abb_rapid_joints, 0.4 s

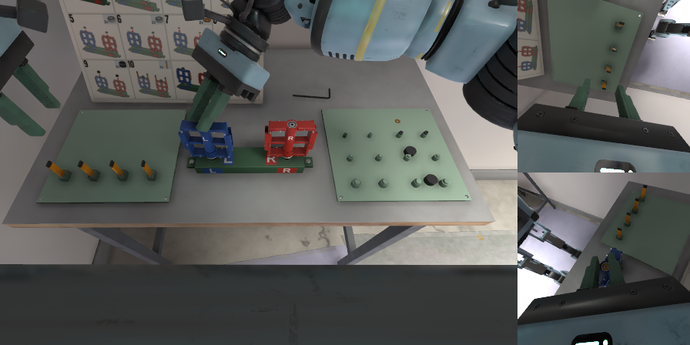R joints 118 10 -89 74 -48 73 -73, 466 96 134, -46 55 -70, 76 65 0, 17. L joints 130 64 -88 115 -81 99 -39, 448 324 165, 0 1 -100, -100 0 0, 45. Torso joints 382. Base. Head 0 60. Camera 190 0 441, 50 0 -87, 0 -100 0
T_ROB_R: MoveAbsJ [117.6,10.1,-89.4,74.1,-48.0,73.2,-73.2], vmax, fine, tool0;
T_ROB_R: g_MoveTo 16.9;
T_ROB_L: MoveAbsJ [130.4,64.4,-88.5,114.9,-80.7,99.4,-38.6], vmax, fine, tool0;
T_ROB_L: g_MoveTo 44.9;
Set_torso [382.0];
Set_base [0.0,0.0,0.0];
Set_head [0.1,60.1];

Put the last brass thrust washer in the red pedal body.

T_ROB_R: MoveAbsJ [120.4,14.6,-89.9,79.2,-49.1,71.2,-66.9], vmax, fine, tool0;
T_ROB_L: MoveAbsJ [130.4,64.3,-88.5,114.9,-80.7,99.4,-38.5], vmax, fine, tool0;
Set_head [0.2,60.0];
